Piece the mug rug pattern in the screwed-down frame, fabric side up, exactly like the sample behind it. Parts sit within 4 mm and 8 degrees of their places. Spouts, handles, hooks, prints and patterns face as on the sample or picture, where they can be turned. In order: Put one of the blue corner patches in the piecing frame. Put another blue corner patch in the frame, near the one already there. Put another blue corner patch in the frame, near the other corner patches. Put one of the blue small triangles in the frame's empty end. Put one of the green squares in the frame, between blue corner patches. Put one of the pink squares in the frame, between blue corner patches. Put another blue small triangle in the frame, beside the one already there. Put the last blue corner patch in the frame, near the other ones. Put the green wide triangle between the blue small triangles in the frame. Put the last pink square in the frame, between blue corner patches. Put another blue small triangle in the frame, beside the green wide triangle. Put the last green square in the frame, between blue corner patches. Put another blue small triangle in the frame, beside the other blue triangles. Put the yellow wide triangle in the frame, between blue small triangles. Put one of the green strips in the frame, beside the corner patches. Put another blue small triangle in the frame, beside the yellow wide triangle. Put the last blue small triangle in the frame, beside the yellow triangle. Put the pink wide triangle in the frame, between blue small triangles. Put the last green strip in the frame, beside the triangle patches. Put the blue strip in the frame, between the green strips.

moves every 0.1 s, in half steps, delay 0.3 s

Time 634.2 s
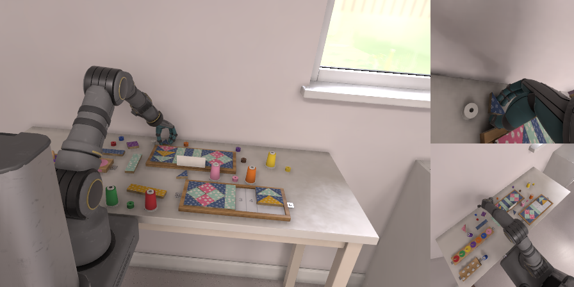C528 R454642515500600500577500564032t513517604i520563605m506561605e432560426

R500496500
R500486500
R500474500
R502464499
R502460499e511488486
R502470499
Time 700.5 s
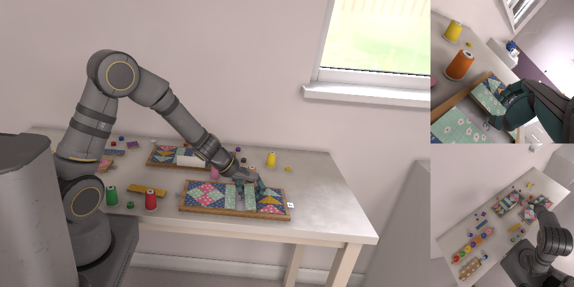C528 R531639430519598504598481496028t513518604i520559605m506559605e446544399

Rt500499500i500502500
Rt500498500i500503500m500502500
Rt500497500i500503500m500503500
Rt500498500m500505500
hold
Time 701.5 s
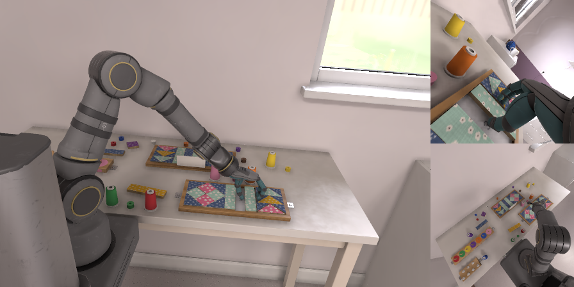C528 R531640430520598498598480497036t512515605i520563605m506564606e446545400

R508498500
R507500502
hold
R504500501
hold
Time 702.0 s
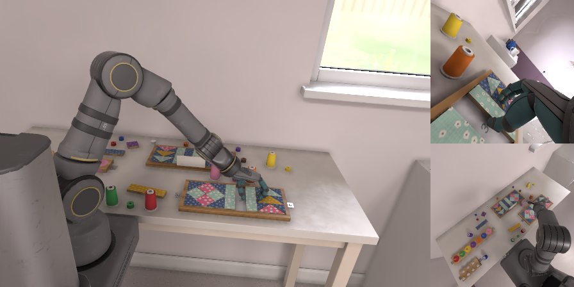C528 R532640430519598499598481496037t512514605i520564605m506565606e447545400

hold
hold
R496484501
R494468502t500499500i500501500m500501500
R494446502
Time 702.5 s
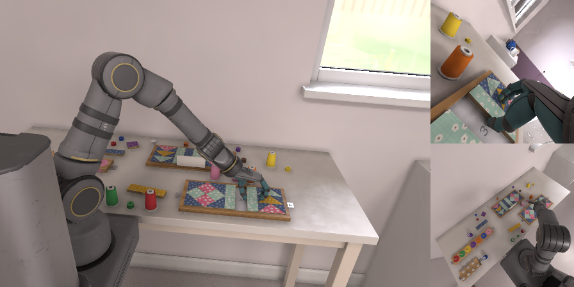C528 R533640430519598499598481496038t512514605i520564605m506565606e448546400

R493434506500498500500i500501500
R476426524500490500500
R453428545501482502500
R430450565501474502500
R415474580499470504500
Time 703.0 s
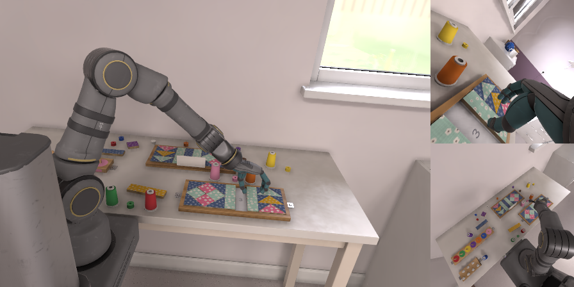C528 R532632430519598499598481496039t512514605i520565605m506566606e445543396

R407494587499468504500
R404498590499466504500
R403500588499464504500
R401500588500464506500
R400502584498464507500
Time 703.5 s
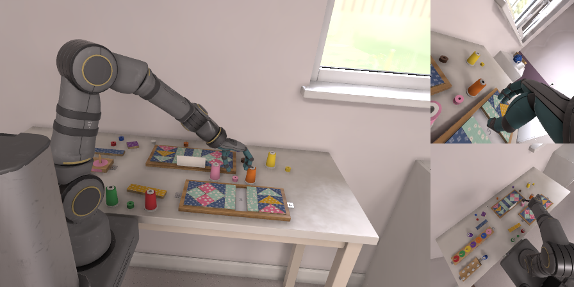C528 R519622442518598502598482512039t512514605i520565605m506566606e437539389

R397502581497464505500
R396500577497462505500
R393500574499462504500
R389498567499460504500
R384500560497460505500
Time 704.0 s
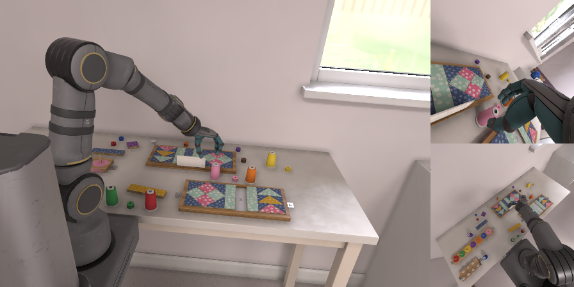C528 R495622463513599505590486540039t512514605i520565605m506566606e433539389

R382500552497458505500
R381500549495458506500
R379500541497456505500
R376500538495456506500
R373500530495456504500
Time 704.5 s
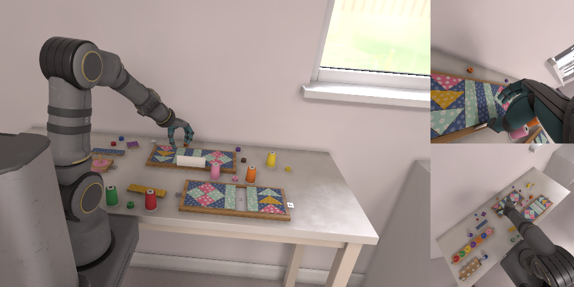C528 R470622477508599506575490566039t512514605i520565605m506566606e430539390

R373500528495456504500
R373500524495456504500
R373500524495456504500
R372500524495456504500
R373502524495456504500
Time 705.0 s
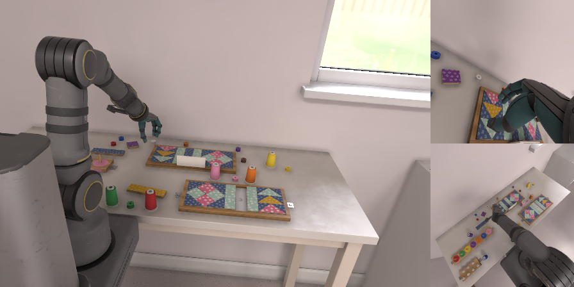C528 R442622485503600505549494587039t512514605i520565605m506566606e428539390

R381510521497458503500
R395522519496464501500
R426544512498474501500
R459562508498486501500
R486562502
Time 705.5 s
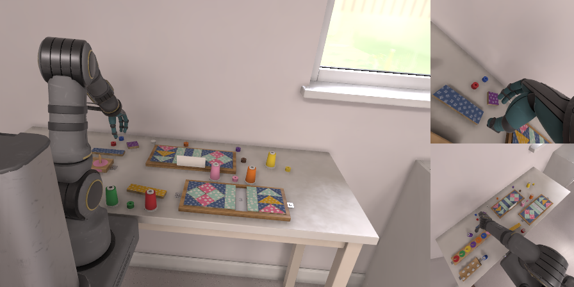C528 R414623490500600501517499598039t512514605i520565605m506566606e426540395

R498548501
R502526499
hold
hold
hold
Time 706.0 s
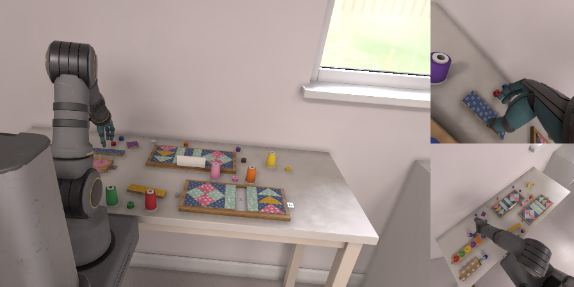C528 R404633491500600500506500600039t512514605i520565605m506566606e424543403

R502512501
R502524499500498500500
R502534499
R502532499e499508517
R502524499
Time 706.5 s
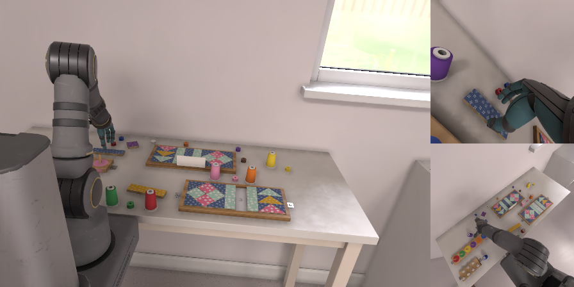C528 R404636491500600500506500600039t512514605i520565605m506566606e424543404

R502516499
hold
hold
hold
Rt500503500i500498501m500496500
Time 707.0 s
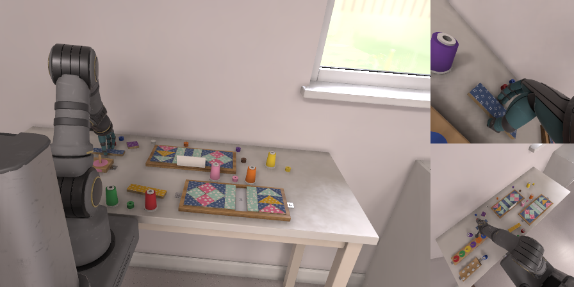C528 R404642491500600500505500600039t512514605i520565605m506566606e423545407

Rt500505500i500495501m500494500
Rt500505500i500495500
Rt500505500i500493500m500494500
Rt500505500i500493500m500494500
Rt500499500i500496500m500499500
Rt501503499i500499499m500499499
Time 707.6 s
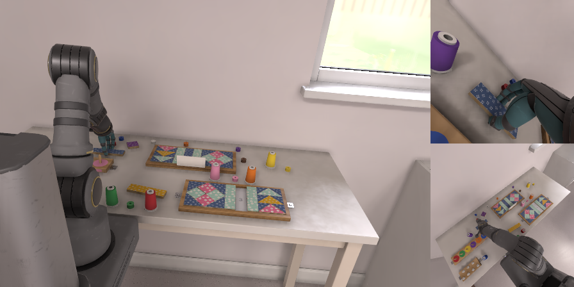C528 R404642491500600500505500600031t512517605i520561606m506561606e423545407

hold
Rt501505499
hold
hold
R502474501
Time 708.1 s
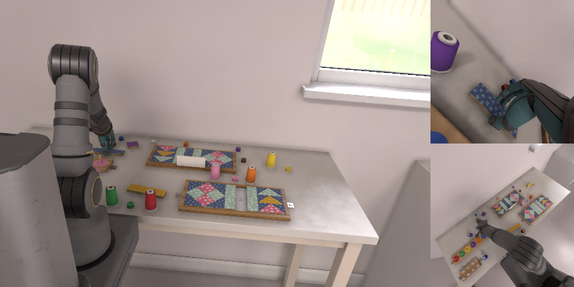C528 R404642491500600500505500600029t513518604i520559605m506559606e423545407

R501448502
R501416502
R504406499
R519414492500494500500
R537436485501486502500
R563466475499476502500
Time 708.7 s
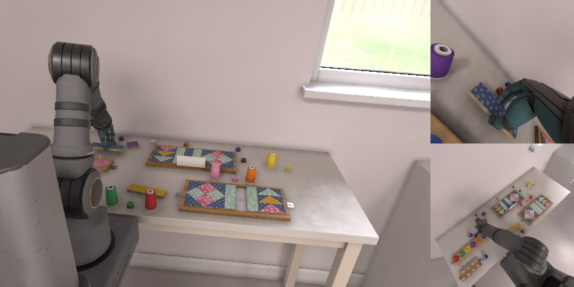C528 R404635491500600500505500600029t513518604i520559605m506559606e425543404

R584486466499468502500
R599498462498464501500
R605500460500462500500
R608500457500460500500
R611498452501458502500
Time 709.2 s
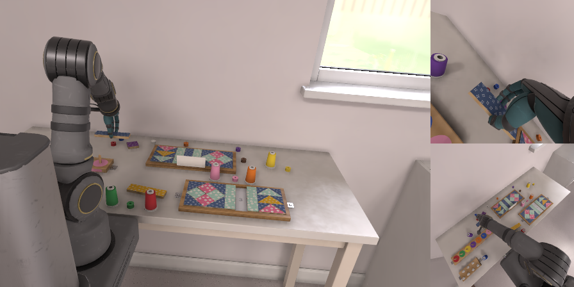C528 R413622487499600500493500600029t513518604i520559605m506559606e429539393

R612498447501456502500
R613498445501456502500
R614500443499456502500
R614500443499458502500t499503500
R614500441498458501500
